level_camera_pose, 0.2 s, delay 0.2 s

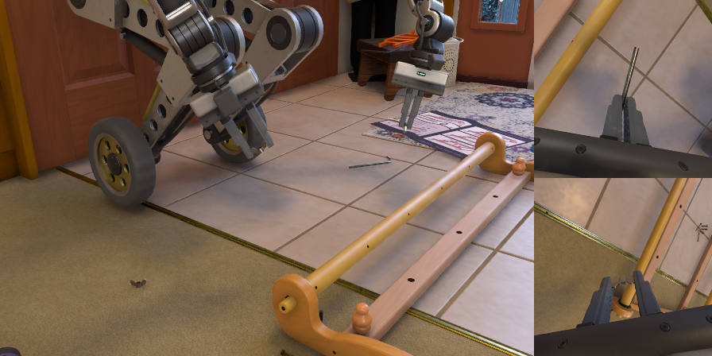R -23 291 857, 47 88 3, 88 -47 4, 28. L 294 346 1144, -27 94 -19, -94 -21 27, 5. Camera 535, -1 38 93, 100 3 0
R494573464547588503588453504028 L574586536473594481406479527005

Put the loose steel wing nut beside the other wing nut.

R472585458536593494593464504025 L567598548483597484402482497000
